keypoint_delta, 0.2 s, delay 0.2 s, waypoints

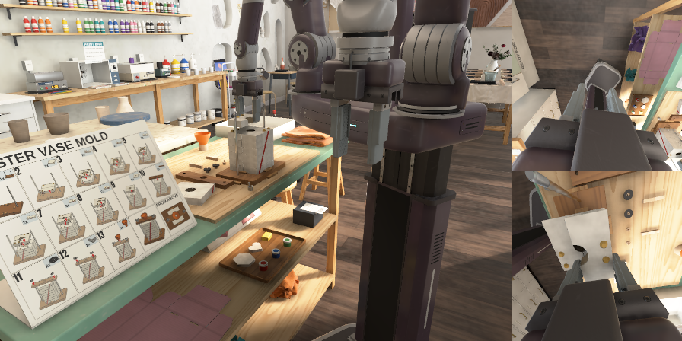R -32 245 1237, 0 100 -1, -84 0 54, 55. L 139 151 494, 0 100 1, -76 0 65, 42. Base. Camera 1307, -1 34 94, 100 3 0

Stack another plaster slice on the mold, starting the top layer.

R498516498493500504507500496 L500500501503500496496500502 B500500500
